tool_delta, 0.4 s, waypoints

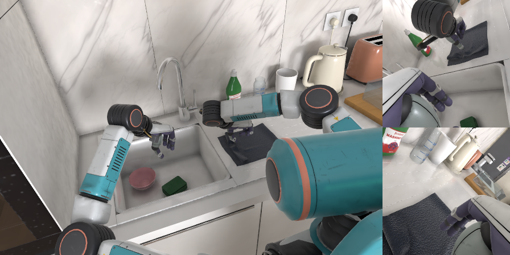R 136 679 824, 15 99 7, 83 -17 54, 40, tips 15 20 122, 24 75 123, 6 75 123, -9 32 79, -18 32 70. L -133 584 661, 0 100 0, -60 0 -80, 33, tips 15 -24 122, 21 -71 123, 5 -71 122, -13 -72 119, -27 -74 108. Camera 1653, -5 60 80, 100 9 0

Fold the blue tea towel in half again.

R492529507504503467507t500496500i500504500m500503500r501499499l501500500 L500500500500500500499t500499499i500499499l500500500
